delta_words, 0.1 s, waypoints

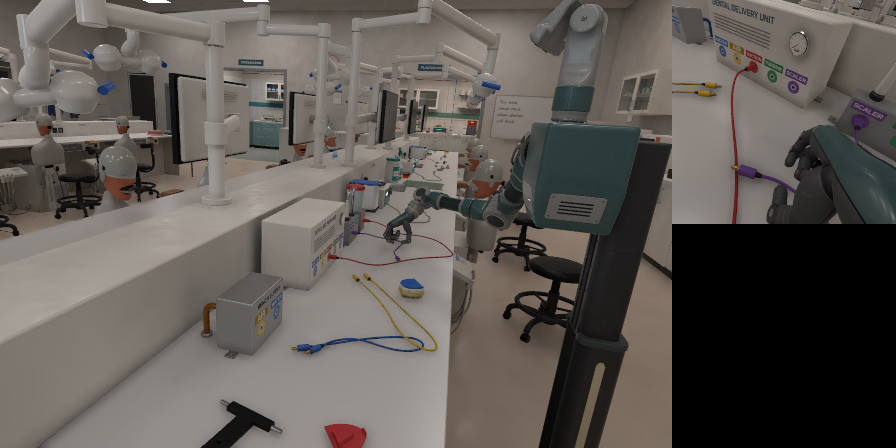R 263 482 1466, 1 90 -43, -100 0 -2, 13, tips 17 27 106, 17 67 107, 6 43 74, -10 40 66, -21 39 60. Base. Camera 1385, 2 27 96, 100 -6 0

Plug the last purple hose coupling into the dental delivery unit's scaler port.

R right 0 tipaway 0 open 1t500499500i500500500m500500500r500499499l500500500 B500500500
